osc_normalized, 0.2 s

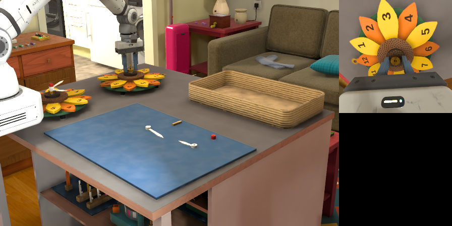R 713 92 81, 1 0 -100, -93 38 -1, 36. Base. Camera -577 -1378 625, 67 65 -36, 69 -73 -2

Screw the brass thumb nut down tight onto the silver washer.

[0.007, 0.001, 0.000, -0.001, 0.000, 0.662, 0.35, 0.000, 0.000, 0.000]
